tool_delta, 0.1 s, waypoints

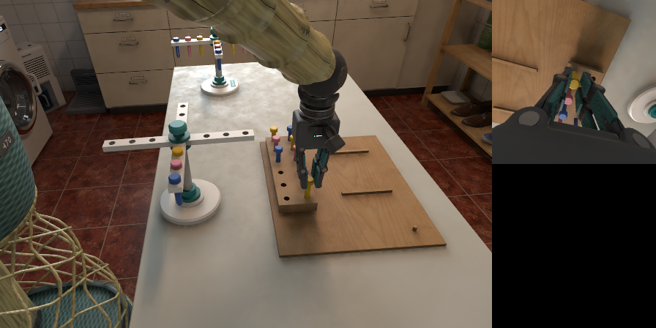R 124 476 566, 1 100 0, -100 1 -6, 17. Base. Camera 573, -2 62 79, 100 2 0

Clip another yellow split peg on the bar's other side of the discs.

R499502481499500500483 B501500500
